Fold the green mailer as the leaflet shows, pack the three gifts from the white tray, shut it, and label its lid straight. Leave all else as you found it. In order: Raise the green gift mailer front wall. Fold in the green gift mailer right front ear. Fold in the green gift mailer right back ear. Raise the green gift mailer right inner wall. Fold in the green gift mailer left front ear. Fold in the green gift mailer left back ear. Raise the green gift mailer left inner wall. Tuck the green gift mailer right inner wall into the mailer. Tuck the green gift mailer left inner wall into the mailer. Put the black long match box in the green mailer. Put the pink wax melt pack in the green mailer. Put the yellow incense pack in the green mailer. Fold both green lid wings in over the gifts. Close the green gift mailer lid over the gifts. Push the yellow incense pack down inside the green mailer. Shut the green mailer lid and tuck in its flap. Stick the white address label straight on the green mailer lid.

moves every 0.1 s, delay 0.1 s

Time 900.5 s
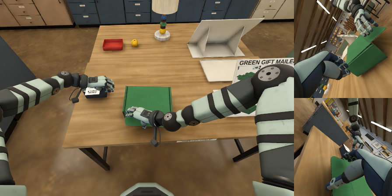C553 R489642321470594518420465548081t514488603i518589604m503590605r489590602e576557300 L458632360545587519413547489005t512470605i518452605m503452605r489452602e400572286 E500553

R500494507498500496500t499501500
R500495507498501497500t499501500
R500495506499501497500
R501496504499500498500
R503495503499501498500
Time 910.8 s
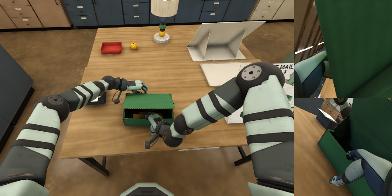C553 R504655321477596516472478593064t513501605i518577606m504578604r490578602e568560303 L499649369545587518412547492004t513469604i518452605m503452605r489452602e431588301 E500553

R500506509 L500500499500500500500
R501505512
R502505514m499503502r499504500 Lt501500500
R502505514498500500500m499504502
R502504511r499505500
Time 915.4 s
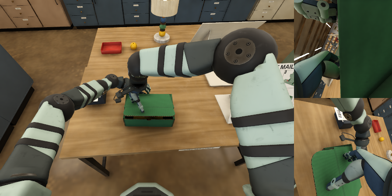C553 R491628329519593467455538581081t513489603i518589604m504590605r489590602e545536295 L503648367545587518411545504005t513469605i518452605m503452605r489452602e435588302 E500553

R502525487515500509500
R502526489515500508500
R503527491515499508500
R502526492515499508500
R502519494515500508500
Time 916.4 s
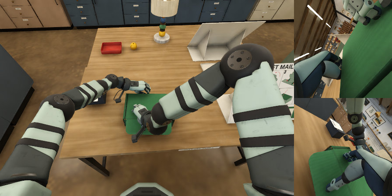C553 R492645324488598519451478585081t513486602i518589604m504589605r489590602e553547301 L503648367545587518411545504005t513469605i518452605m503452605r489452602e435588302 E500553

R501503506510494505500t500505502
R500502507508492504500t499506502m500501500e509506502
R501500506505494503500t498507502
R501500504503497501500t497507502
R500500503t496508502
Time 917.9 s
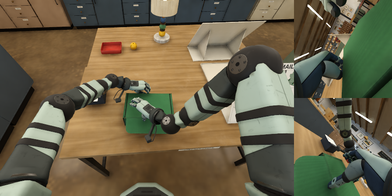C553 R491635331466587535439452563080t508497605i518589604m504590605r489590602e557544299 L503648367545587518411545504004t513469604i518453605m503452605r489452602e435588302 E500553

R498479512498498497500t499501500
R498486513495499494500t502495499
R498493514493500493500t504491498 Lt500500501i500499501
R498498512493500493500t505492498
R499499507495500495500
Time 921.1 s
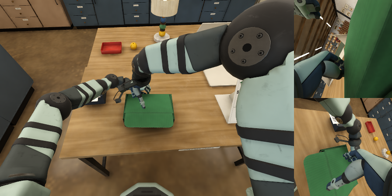C553 R493618331515592464458539582081t513489603i518589604m504590605r489590602e537523283 L503647366545587518411545503004t513469605i517452605m503452605r489452602e433586302 E500553

hold
R501517488506500506500
R502534478511501511500
R503538476514501513500
R502532481514501512500
R501524487512500510500 L501499498
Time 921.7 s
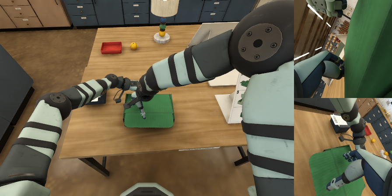C553 R493629325504597476455523586081t513489603i518589604m504590605r489590602e541523284 L503647367545587518411545503004t513469605i517452605m503452605r489452602e433586302 E500553

R501517493509500508500 L500499497
R501514494507500507500
R502514494508500507500 Li501500500
R502517495509500508500m500499501
R502520495510499510500
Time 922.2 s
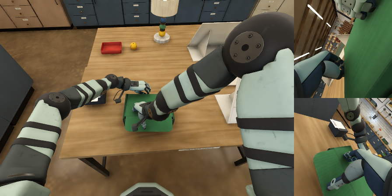C553 R493639321486599496453498588081t513489603i518589604m503590605r489590602e543531291 L503647366545587518411545503004t513469605i518452605m503452605r489452602e433586302 E500553

R502517496511498512500
R502512496513498512500
R503509496513498512500e521537519
R502509496512497511500m500498500e526546519 Li500499500
R502509496511497511500e528555518
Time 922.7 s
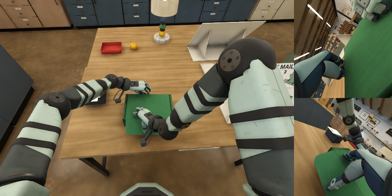C553 R493646320466593516455469584081t513489603i518589604m503591605r489590602e553549301 L503647366545587518411545503004t513469605i518452605m503452605r489452602e433586302 E500553

R503508497512496511500e525562514
R504509497512495511500m500497501e521564508
R503509497513495511500r500499500e522566501
R503508497512496510500t499501500e519555497 Li500501500
R503506498508498506500t498501500m500496501r500498501e511534496
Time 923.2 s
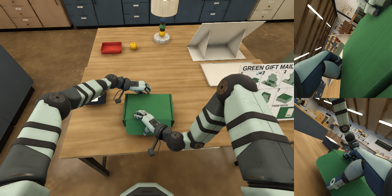C553 R493648319449581529458447573081t514489603i518589604m504591605r490592602e563574305 L503647366545587518411545503005t513469605i518452605m503452605r489452602e433586302 E500553

Rt498501500r499497501
L500499500
Rt497500500m499496500
R500503501t497501500r498496501
hold
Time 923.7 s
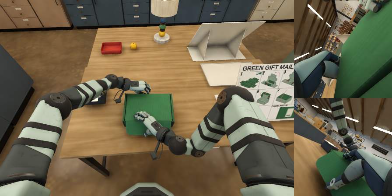C553 R494649319444576533460440569081t514489603i518589604m504590605r490591602e565581304 L503647367545587518411545503004t513469605i518453605m503452605r489452602e433586302 E500553

Rt496502500
L500500499
Rt496503500m499496501r498496501 L500500500
hold
Rt497503500r499495502
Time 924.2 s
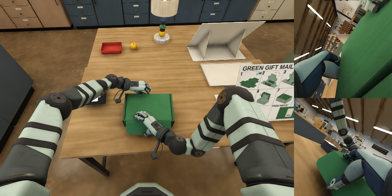C553 R494649319444576533460440569081t513491603i518589604m503590605r489591602e565581304 L503647367545587518411545503004t513469605i518453605m503452605r489452602e433586302 E500553

Rt497503500
Rt497503500
Rt497503501
Rr500494501
hold
Rt497503500
Rr501494502
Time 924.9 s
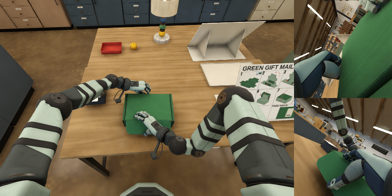C553 R494649319444576534460440569081t513492603i518589604m503589605r489590602e565581304 L503647367545587518411545503004t513469605i518453605m503452605r489452602e433586302 E500553

hold
hold
Rt496502500m500496500
hold
hold
hold
Rm501497501
hold
hold
hold
Rm500498500
Rr500493501
hold
hold
Rm500498501
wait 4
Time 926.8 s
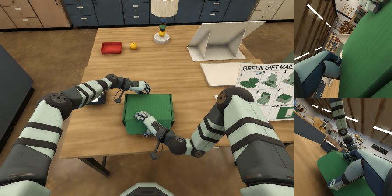C553 R494649319444576534460440569081t513492603i518589604m503590605r489590602e565581304 L503647367545587518411545503004t513469605i518453605m503452605r489452602e433586302 E500553

Rr500494502
hold
hold
Rm499498500
hold
hold
Rm500498500
hold
hold
hold
hold
Rm501498501
hold
Rt497502500
Rr501494502
hold
hold
hold
Rm500498500
Rr500493502
hold
hold
hold
Rr500493501
hold
hold
Rm499498500
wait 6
Rm500499501r500494502
hold
hold
hold
Rm501498500
hold
Rr501493502
hold
hold
hold
hold
hold
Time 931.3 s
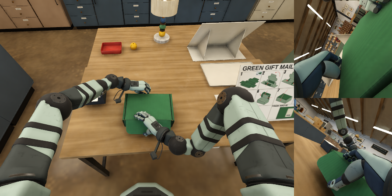C553 R494649319444576534460440569081t513493603i518589604m503590605r490590602e565582304 L503647367545587518411545503004t513469605i518453605m503452605r489452602e433586302 E500553

Rm500498501
hold
Rm499498500
Rr500493501
hold
hold
hold
hold
hold
hold
Rr500494502
hold
hold
Rm500498501
hold
hold
hold
Rm501498500
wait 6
Rm500499500
hold
Rm499499500
hold
hold
R500500496503501500500t498501500e503511498
R500497494504504500500m500498501e509518496
R500494494500507496500m500500501r501495501e511509497
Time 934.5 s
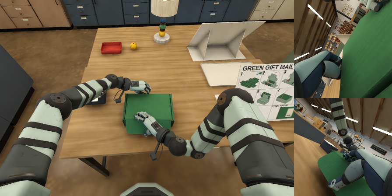C553 R494648318445575536461439569081t512494603i518589604m503589605r489588603e566583304 L503647367545587518411545503004t513469605i518453605m503452605r489452602e433586302 E500553

R499492496495508492500m500501500e507492500
R499492497492506491500r500503499e503477503
R501492498492505492500r499505499e502465502
R503493498492504493500t499500500r499505499
R503494498493503493500
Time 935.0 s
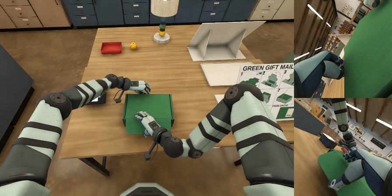C553 R495646316461587532462454580081t512494603i518589604m503590605r489589603e570574303 L503648367545587518411545503004t513469605i518452605m503452605r489452602e433586302 E500553

R503495498495502495500
R503497498t501497501 Li499499500
R502500498499500499500t501496501
R501501498
hold
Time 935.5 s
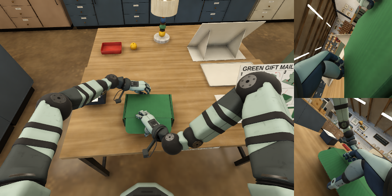C553 R496644316466590528462459583081t513490603i518589604m503590605r489590602e572567303 L503648366545587518411545503004t513469605i517452605m503452605r489452602e433586302 E500553

Rt500499500 Li501500500
hold
hold
R500502498m501499500 Li500501500
hold
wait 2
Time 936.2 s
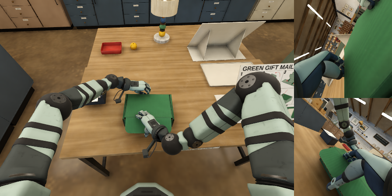C553 R496645316466590528462459583081t513489603i518589604m504590605r489590602e572567303 L503648367545587518411545503004t513469605i518452606m503452605r489452602e433586302 E500553

R499504501503499503500
R498506505506498505500
R498503507508495507500
R499497507509494508500
R501492508510493509500t499503501m499500500e509519498
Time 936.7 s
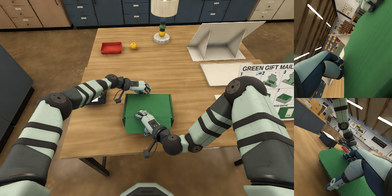C553 R495646319458584533461450577081t514486602i518589604m504589605r489590602e567575304 L503647367545587518411545503004t513469605i518452605m503452605r489452602e433586302 E500553

R502489509510493509500t498505502e517515496
R502486510509494508500t497507502e523511494
R501484511509496506500t495508503e521507494
R501489508t494510503
R500495504503500502500 Li500500499
